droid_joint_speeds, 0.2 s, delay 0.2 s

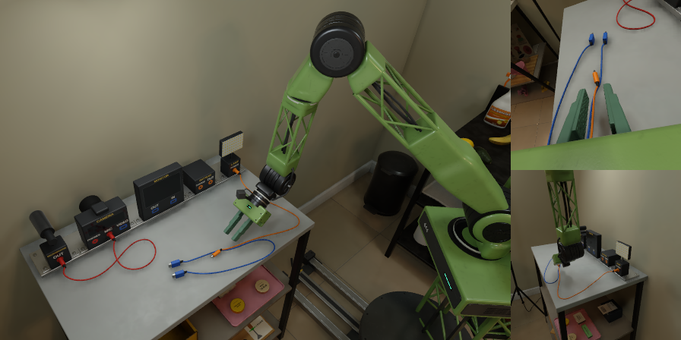R joints 11 48 126 120 51 7, 827 12 45, 58 57 -58, 70 -71 0, 26. Torso joints 671. Base. Camera 798 797 1000, -3 -76 -65, -100 -2 7

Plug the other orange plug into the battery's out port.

[-0.15, 0.06, -0.18, -0.08, -0.06, 0.14, 0.75, 0.000, 0.000, 0.000, 0.00]
